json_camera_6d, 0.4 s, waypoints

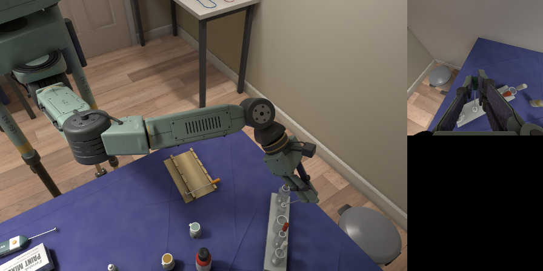R 258 142 707, 57 79 23, -60 59 -54, 10. Base. Camera 802, 0 -67 -74
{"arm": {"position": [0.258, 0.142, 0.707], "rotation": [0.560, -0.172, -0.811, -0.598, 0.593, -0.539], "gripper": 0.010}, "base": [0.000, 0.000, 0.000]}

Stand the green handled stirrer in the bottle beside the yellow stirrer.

{"arm": {"position": [0.258, 0.145, 0.710], "rotation": [0.560, -0.171, -0.811, -0.598, 0.593, -0.538], "gripper": 0.000}, "base": [0.000, 0.000, 0.000]}
